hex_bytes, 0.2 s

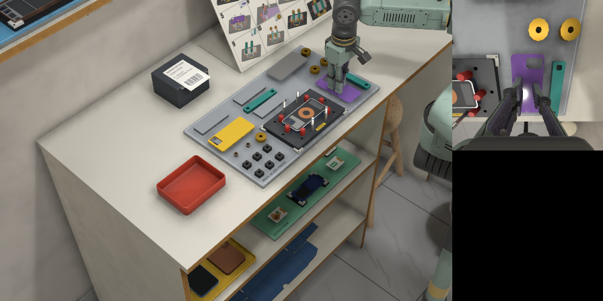R 254 1193 1349, 0 100 0, 71 0 71, 18. Base. Camera 2080, -4 73 68, 100 5 0

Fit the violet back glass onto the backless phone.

7FF7CC80C800800800DA7800800800
